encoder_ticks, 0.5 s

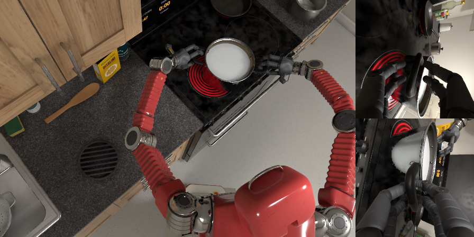R joints 97 22 -138 45 26 52 74, 742 -123 123, 32 84 -43, 13 41 90, 0, tips 18 -6 146, 18 3 144, -18 4 145, -18 -5 145. L joints 57 31 -36 65 -94 53 -49, 757 195 127, 59 -66 -47, 23 -41 88, 37, tips 18 26 147, 18 -27 147, -18 -27 147, -18 27 147. Torso joints 491. Camera -18 332 1328, 35 -5 -94, 5 -100 8
3157,2299,476,2561,2349,2636,2894,0,18,-6,146,18,3,144,-18,4,145,-18,-5,145,2691,2398,1642,2784,982,2651,1486,37,18,26,147,18,-27,147,-18,-27,147,-18,27,147,491

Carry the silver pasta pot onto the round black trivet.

3159,2300,475,2561,2348,2639,2895,0,18,20,129,18,-29,121,-18,-29,120,-18,31,120,2696,2386,1637,2770,978,2644,1481,18,18,16,147,18,-17,147,-18,-17,147,-18,17,147,491
